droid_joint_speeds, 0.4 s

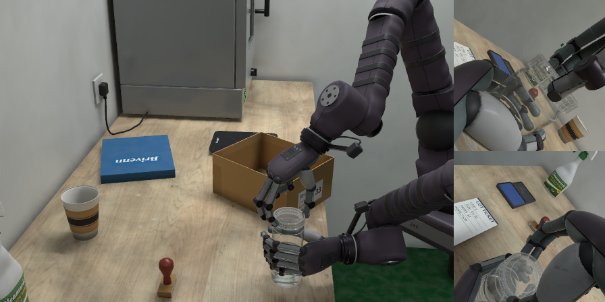R joints -16 8 -7 132 -81 32 91, 558 -219 1043, 0 1 -100, 94 -33 0, 56, tips 15 6 140, 24 76 141, 7 78 140, -9 36 58, -23 36 52. L joints -15 67 28 112 0 -75 47, 569 -263 978, 34 -94 0, -94 -34 0, 9, tips 15 -27 137, 21 -57 139, 4 -44 137, -12 -51 135, -28 -69 120. Torso joints 541. Camera 1234 427 1624, -56 -71 -43, -78 62 0

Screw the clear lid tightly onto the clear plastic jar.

[-0.22, 0.39, 0.07, -0.42, 0.64, 1.03, 1.00, 0.64, 0.003, -0.001, 0.000, 0.000, 0.000, 0.000, 0.000, 0.000, 0.000, 0.000, 0.000, 0.000, 0.000, 0.000, 0.000, 0.00, 0.00, 0.00, 0.00, 0.00, 0.00, 0.00, 1.00, 0.000, 0.000, 0.000, 0.000, 0.000, 0.000, 0.000, 0.000, 0.000, 0.000, 0.000, 0.000, 0.000, 0.000, 0.000, 0.000]
